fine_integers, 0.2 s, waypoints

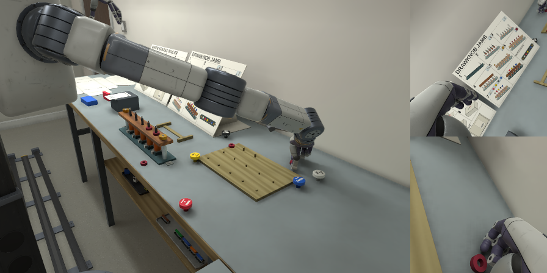R 645 -494 -2, 0 1 -100, 88 47 0, 20, tips 17 22 107, 17 71 108, 6 44 74, -10 40 66, -21 39 59. L 511 377 432, 0 0 -100, -77 64 0, 96, tips 15 12 123, 21 -106 124, 4 -106 125, -13 -107 122, -28 -104 102. Base. Camera -201 -862 509, 67 61 -42, 68 -74 -1
64512,-49394,-191,-16200,-26846,-93,2016,1695,2238,10653,1688,7145,10782,643,4363,7429,-959,4036,6630,-2136,3875,5923,51107,37697,43202,13276,-28472,-39,9600,1508,1201,12308,2107,-10567,12423,400,-10622,12529,-1251,-10687,12155,-2813,-10439,10221,0,0,0

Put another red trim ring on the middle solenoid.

64462,-49449,-349,-16221,-26847,-75,2041,1676,2271,10670,1672,7170,10780,641,4382,7493,-959,4035,6640,-2099,3851,5900,51080,37700,43214,13275,-28475,-34,9600,1508,1197,12309,2107,-10567,12423,400,-10621,12529,-1251,-10687,12155,-2813,-10439,10221,-1,-1,0
